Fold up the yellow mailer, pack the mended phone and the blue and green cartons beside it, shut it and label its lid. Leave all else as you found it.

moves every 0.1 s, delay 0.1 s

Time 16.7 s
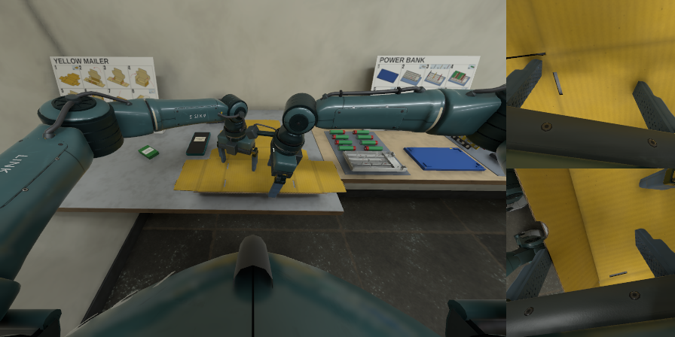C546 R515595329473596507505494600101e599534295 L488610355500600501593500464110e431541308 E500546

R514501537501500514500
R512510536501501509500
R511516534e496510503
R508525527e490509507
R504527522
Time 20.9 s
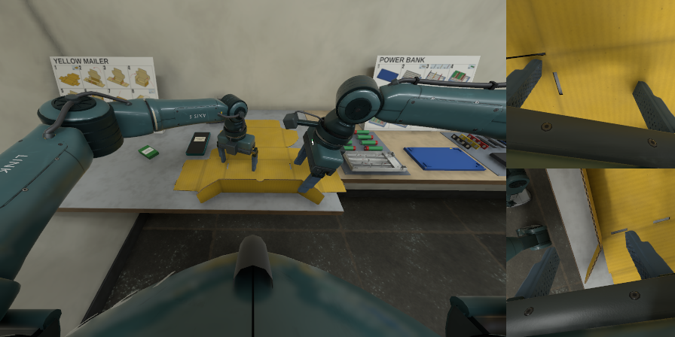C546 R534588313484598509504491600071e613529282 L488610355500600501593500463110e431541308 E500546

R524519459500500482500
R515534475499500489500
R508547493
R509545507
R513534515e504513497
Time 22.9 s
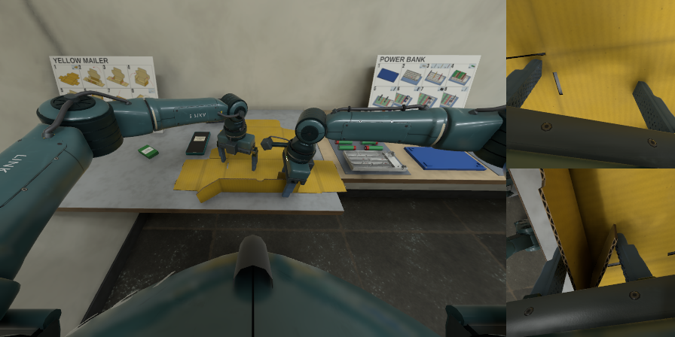C546 R524607325484599500502500600055e600538294 L488610355500600501593500463110e431541308 E500546

hold
R500501501500500500460 L499509499500501502500
R500501501500500500460 L499504500500500501500
R500500501500500500460 L500503500500500500500
R500500500
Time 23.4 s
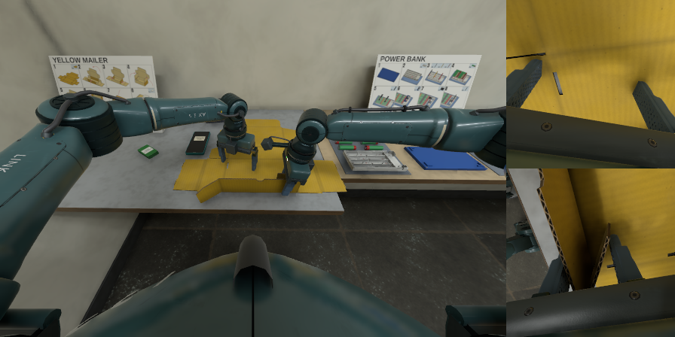C546 R524607324484599501502500600029e600538294 L488610354501600501593500464110e431541307 E500546

hold
L500503499
R501501496 L500503496
R500501493 L500503491
R500501489 L499503487
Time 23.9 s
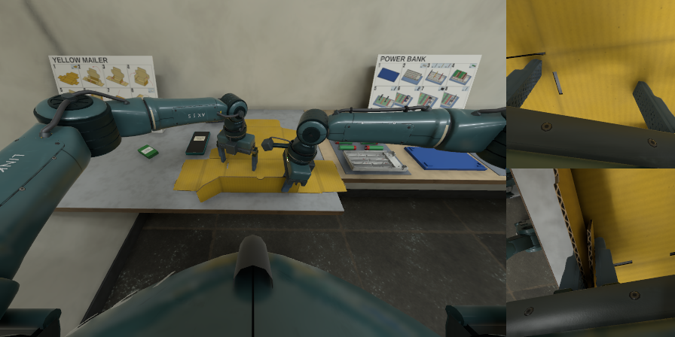C546 R524607323484599501502500600011e601538293 L488610353501600501593500464110e430540307 E500546

R500501487 L499503485
R500501486 L499503485
R500501486 L500503485
R500501488 L499503486
R500501490 L499504489499500501500
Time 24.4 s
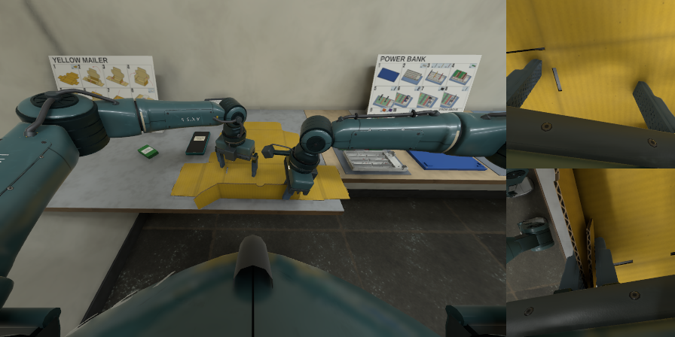C546 R524607316484599501502499600012e603538292 L488610346501600502593500463110e425539306 E500546

R500501494 L499509492499501502500
L498514494499501503500
L497515495
L497515495499501503500
hold
R500501500
R500501501499500499540
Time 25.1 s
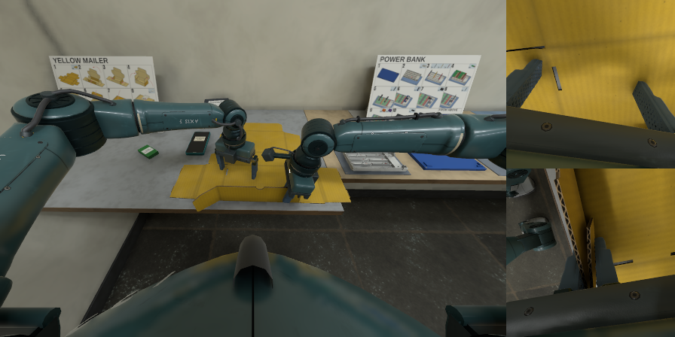C546 R524607315484599501503499600012e603538292 L488610345501600502593500463110e425539306 E500546

R500499504499500499540
R500495507499499500540e498495501
R500488510499499500536e498491501 Le504502502
R500482512500500500500
R500474513
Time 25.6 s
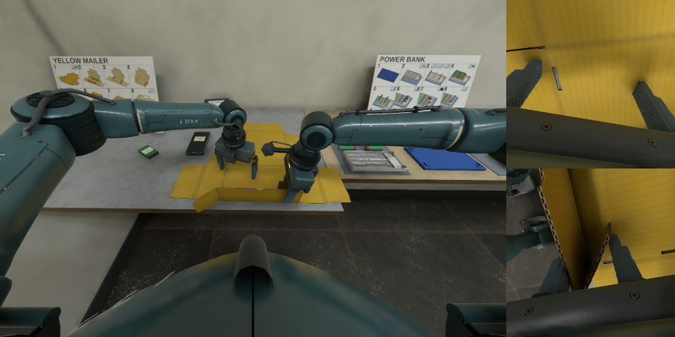C546 R524603318485599500502500600051e602536293 L488611345501600502593500463110e425539306 E500546

R500468512500501500500
R502465511499505500500
R504466511498511500500
R507478513497521500500e501487497
R509492515496529499500e501492498
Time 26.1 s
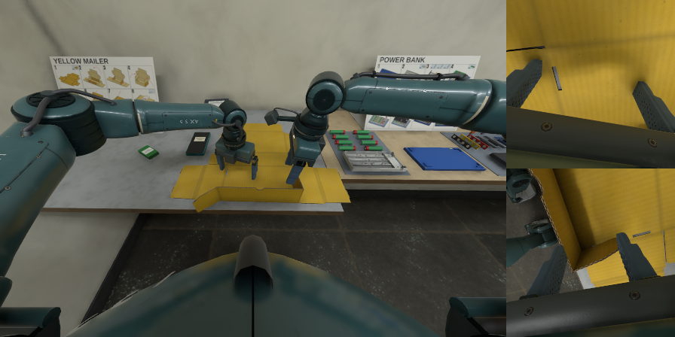C546 R526587324485599501519502598060e602529292 L488610345501600502593500463110e425539306 E500546

R510500517496533499500e500495499
R511501518496534500500
R512501520496534500500
R513502521495533499500
R513502522495533499500
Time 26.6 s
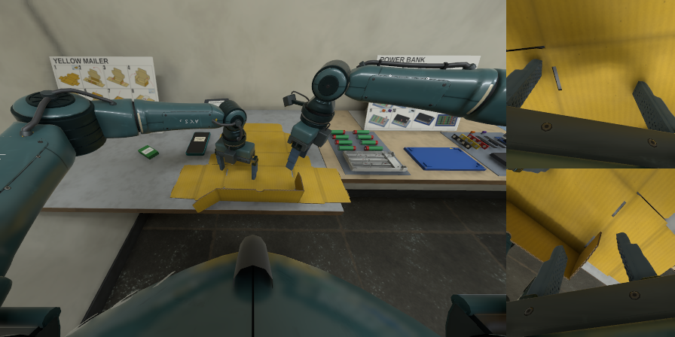C546 R532587334487599501573509568060e602528292 L488610345501600502593500463110e425539306 E500546

R514502522496533499500e498498501
R515503522496534499500e498498501
R515503522496533500500e497499502
R516507523496532500500e496501503
R516512524497529499500
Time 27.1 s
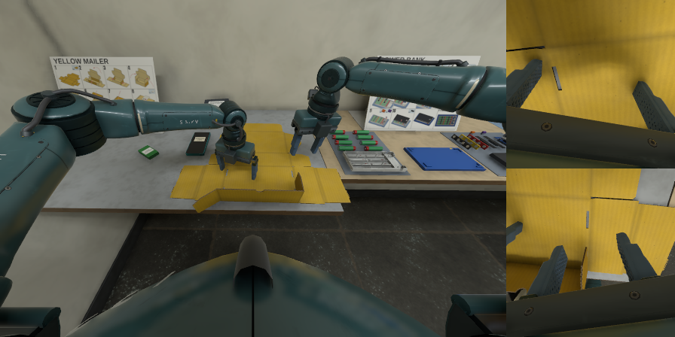C546 R541590347489599500599511506060e600528293 L488611345501600502593500463110e425539306 E500546

R518525527498517499500
R519536529
R515540525
R509539518
R503532509
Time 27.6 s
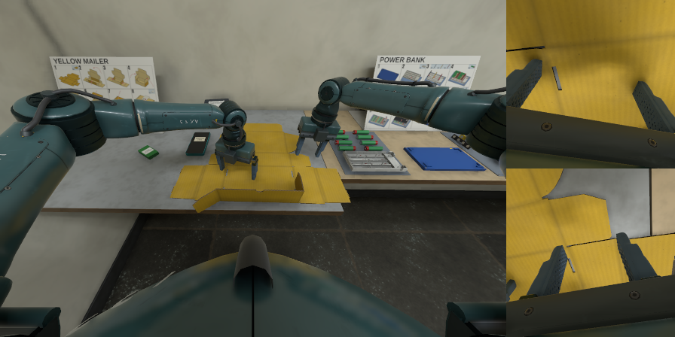C546 R549606358490599500599510496060e596537297 L488611345501600502593500463110e425539306 E500546

R499523504e495508503
R494512502
R491504501
R490501500
R490501501
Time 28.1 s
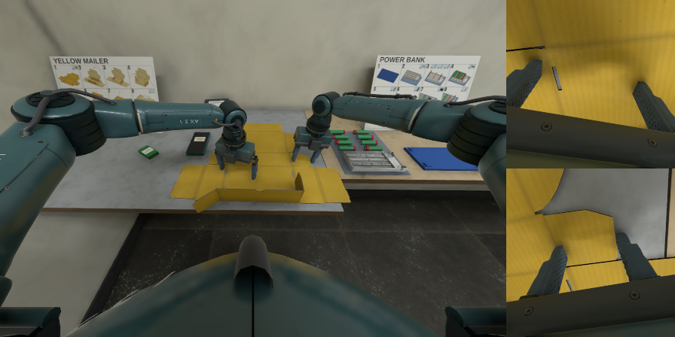C546 R547612359490600500599510496061e593539298 L488610345500600502593500463110e425539306 E500546

R491501501500500501500
hold
hold
R498501500
R503501501
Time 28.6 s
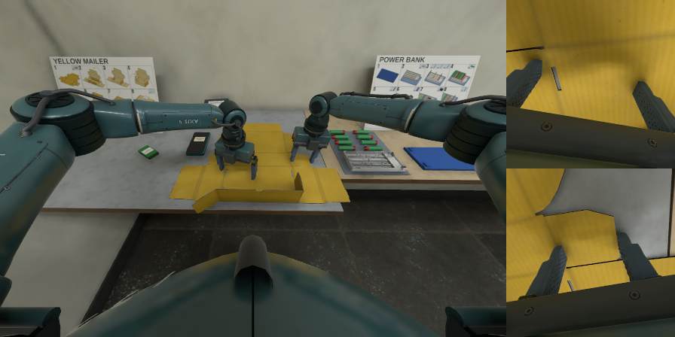C546 R546612359491600501599509496060e593539299 L488610345500600501593500463110e425539306 E500546

R503502501 L498515497
R502503501
R496503501
R492503501
R491503501
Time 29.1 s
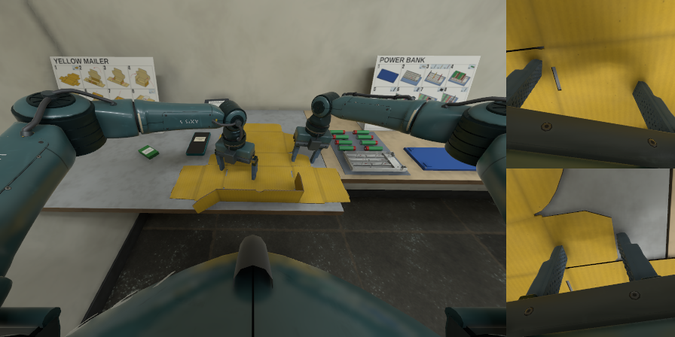C546 R546612359491600501599509496061e592540299 L488611345500600501593500463110e425539306 E500546

hold
hold
R495502500
R495500499 L499516497
R495496499
R494492499 L498516497
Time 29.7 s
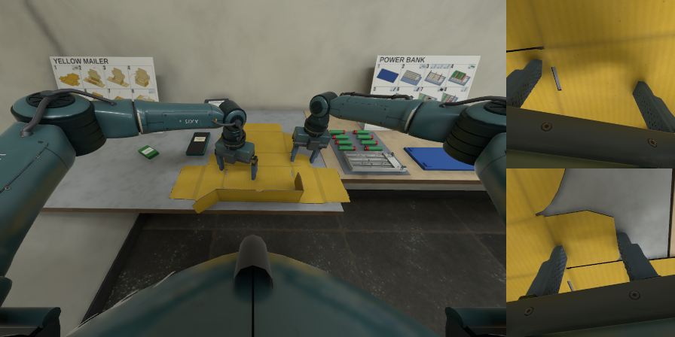C546 R546612359491600501600509496061e593539299 L488610345500600501593500463110e425539306 E500546

R493490499
R493489499
R492489499
R492491500
R493496500
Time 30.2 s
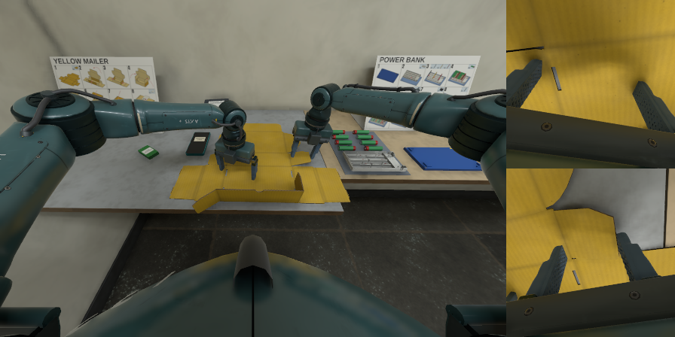C546 R545606359491600501599509496061e593537299 L488610345500600501593500463110e425539306 E500546

R494499500
hold
hold
R503515500e502503499
R508526500 L498515497
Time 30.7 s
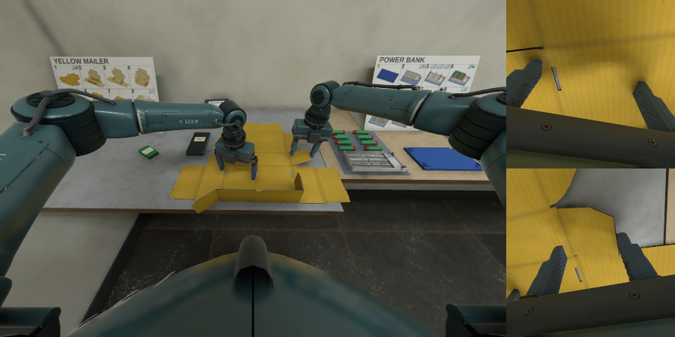C546 R545607359491600501599509496061e593537299 L488610345500600501593500463110e425539307 E500546

R504521500
R496505501
R489486501
R485473501
R476470501
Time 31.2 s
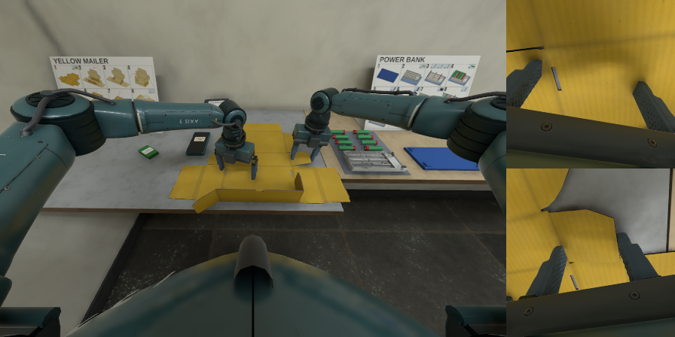C546 R544606359490600501599510496061e592537299 L487610345500600501593500463110e425539306 E500546

R470474501
R465485501
R464494502e476495509
R464503502e473499510
R465509503e472502509
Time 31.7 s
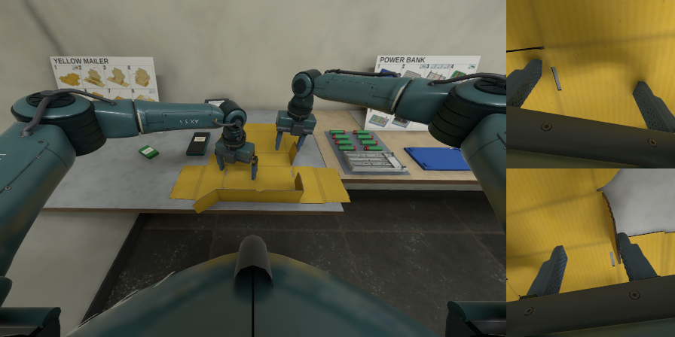C546 R527599359490599500599510496060e581533303 L488611345500600501593500463110e425539306 E500546

R469518502e476509507
R476522502
R486521502
R493516502
R496514501
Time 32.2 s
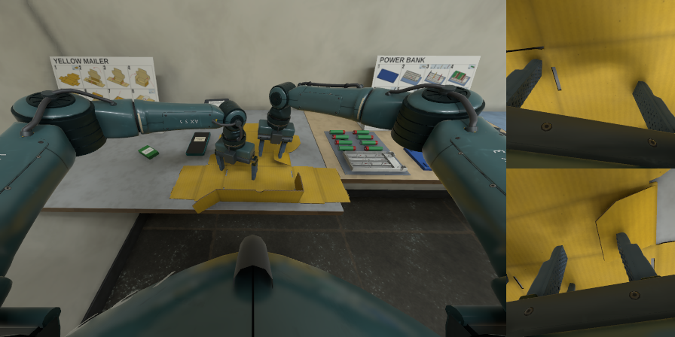C546 R515608360489599500599511496060e572538306 L488611345500600501593500463110e425539306 E500546

R497512501
R498508501
R501502501 L498513497
R508487501 L498500498
R516470500 L497485497
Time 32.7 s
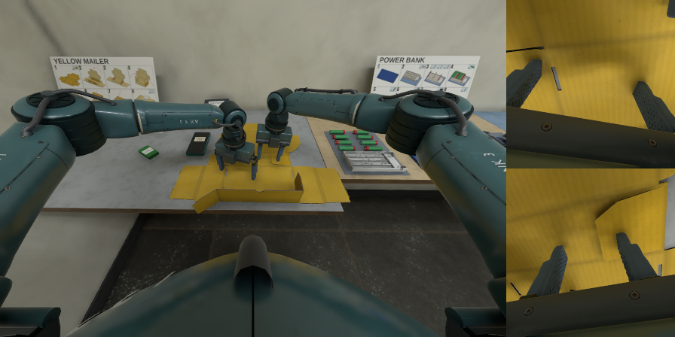C546 R516608360490599500599510496060e572539305 L488610344500600500593500463110e425539306 E500546

R523460498e522477494 L493465491
R525462495e523476492 L487452483
R528466493 L483450479
R529471492 L483454480
R519482495 L490471487
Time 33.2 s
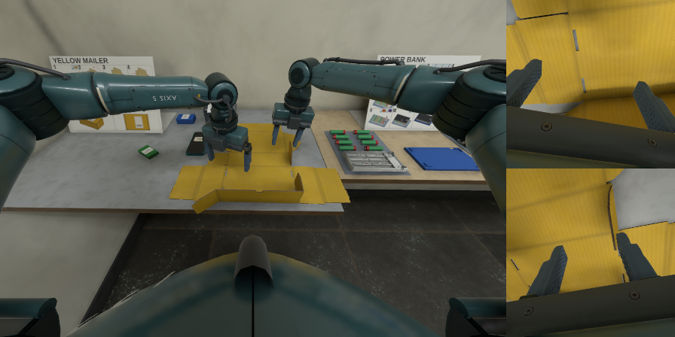C546 R531588357489599501599511496060e585528300 L480586335498600501593503462110e415527302 E500546

L496490495
hold
hold
hold
hold
R500501499
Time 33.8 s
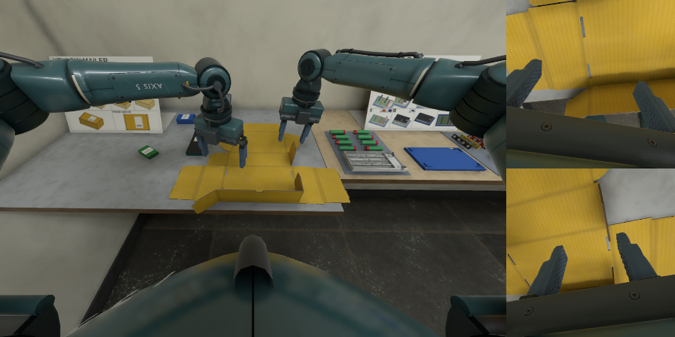C546 R531587357489599500599511496060e587527300 L480585335498600501593503462110e414526301 E500546

R500500499
hold
hold
hold
R489501480500500496500 L494501488500485499460
R479504461500501492500 L488501476501471499460e480493489
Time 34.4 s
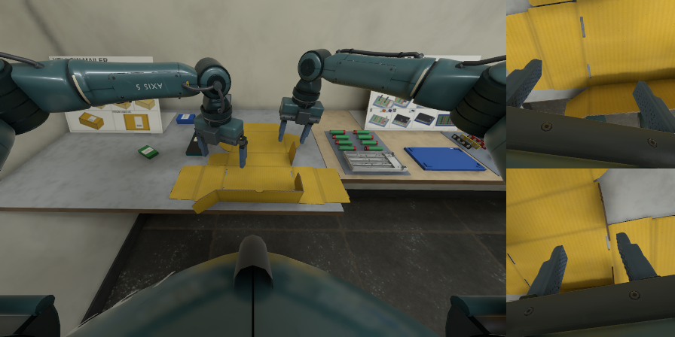C546 R529588353491600500600509496060e587527299 L479586332498600501595502470109e412525300 E500546

R477511455500501491500 L486501471502465498460
R481522460500500493500 L488501471501465498460
R489537472500500496500e495509504 L490502471500465498464
R495546482e497514504 L491502471501465498500
R499544490499500500500 L492502472501465498500
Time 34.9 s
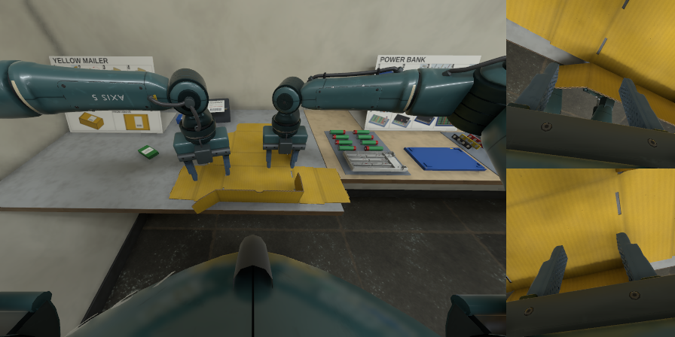C546 R521605335502600500600498495060e585528301 L472587316501600504592498540060e401523293 E500546

R500536495 L493502473501465498500
R501528497 L495502474501465498500
R502522497 L496502474501465498500e493494492
R502516498 L496502475500465498500e494493492
L496503478500464498500
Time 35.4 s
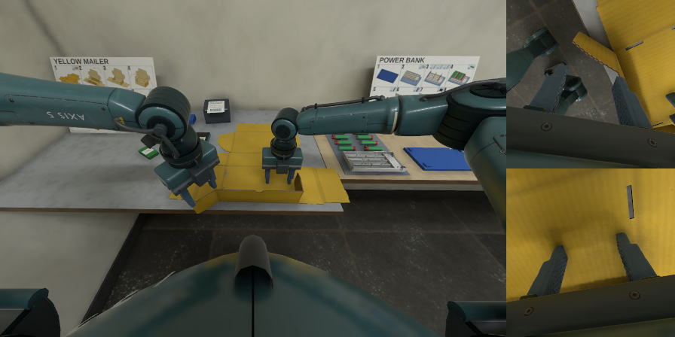C546 R521613334500600501600500495060e585534302 L469587303501600507554494584055e395520289 E500546

L497503480501464498500
L498507483501467498500
L499521487500475499500
L498536492499485499500
L496545500500493499500e503522508
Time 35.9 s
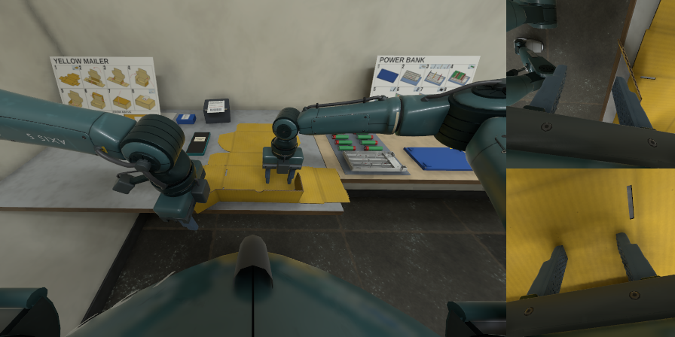C546 R521612334499600501600501495060e585534302 L468596295501600509506491599055e395523290 E500546

L493545508500498500500e500521506
L486530520e492514497
L481512530
L486502538
L496500541
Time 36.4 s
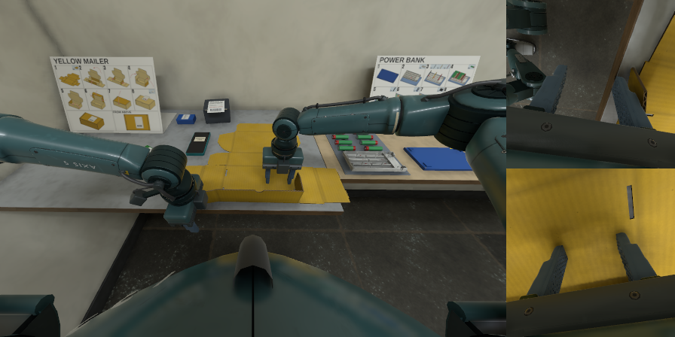C546 R521612334500600501600500495060e586534302 L462609306501600509504491600055e392530289 E500546

L511500537
L524500530
L535498520e533497523
L540497510500500498500e534498521
L542495501495501491500e521504513
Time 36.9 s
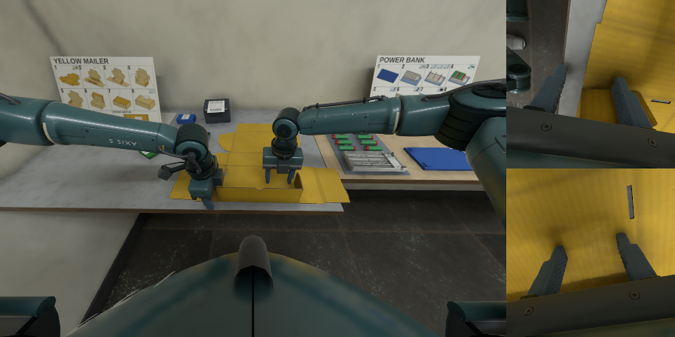C546 R521612334500600501600501495060e585534302 L475608319501600508504492600055e405530298 E500546

L539495494491501485500e506510505
L524496495493500488500
L509499499
hold
hold
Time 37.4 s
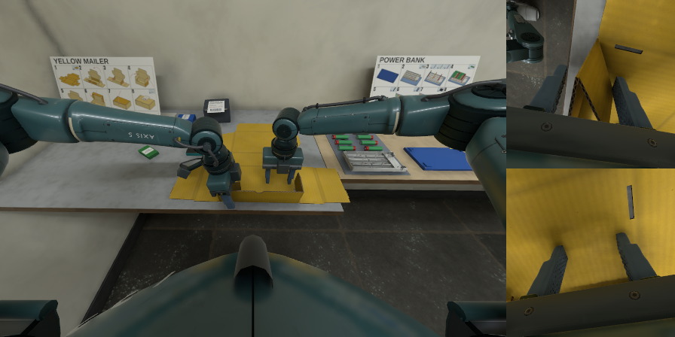C546 R521612334500600501600501495060e585534302 L486606317516599499504500600055e407533299 E500546

hold
hold
L499502501
hold
L499502501
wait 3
L500501501500500500460
L500501501500500500460
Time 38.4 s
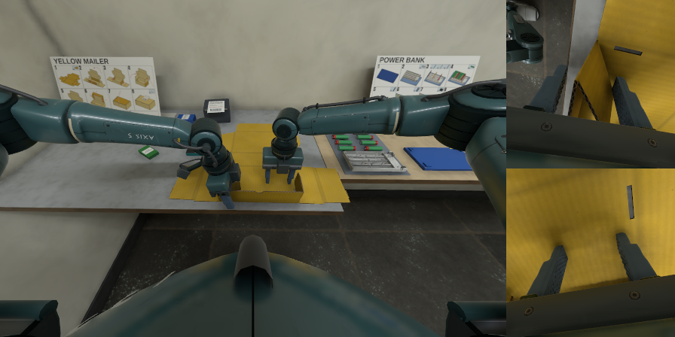C546 R521612334500600501600501495060e585534302 L486607317516599499504500600055e407533299 E500546

L500501501500500500460
L500501501499500500466
hold
hold
hold
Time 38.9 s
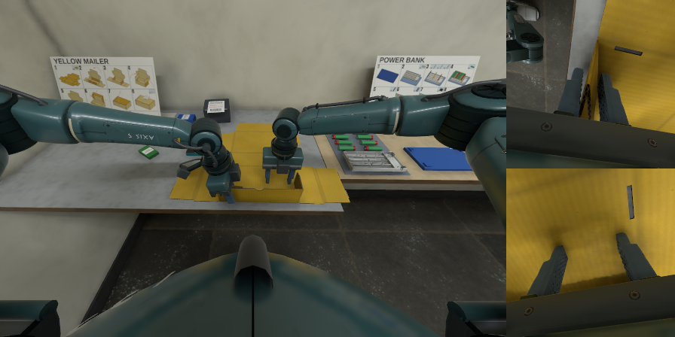C546 R521612334500600501600501495060e585534302 L486607317516599499504500600012e407533299 E500546

hold
L500501500500501500500
hold
hold
L500498503499501500540
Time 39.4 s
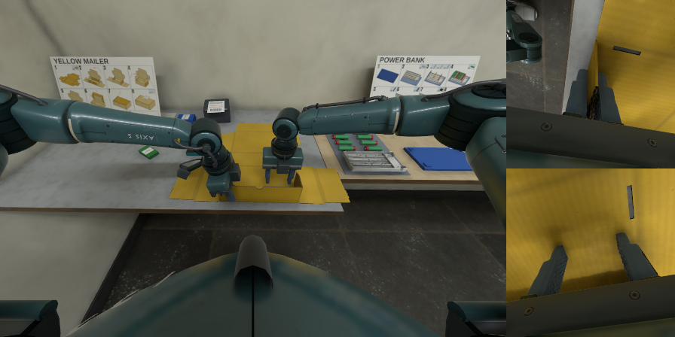C546 R521612334500600501600501495060e585534302 L486607317516599500504499600009e407533299 E500546

L500495507499501500540
L500488512499500500540
L500482513500500500540
L500474513500500500532
L500467513500501500500
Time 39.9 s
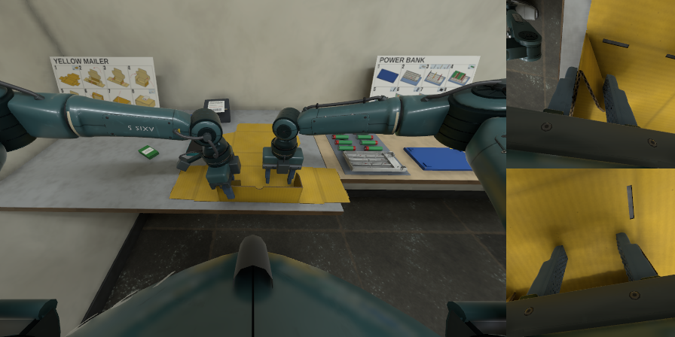C546 R521612334499600501600501495060e585534302 L486599322516599500504500600046e407530299 E500546

L499465513500506500500
L497468515501512500500
L494481519503521501500
L492494523504529501500
L490501524504533501500e504504503
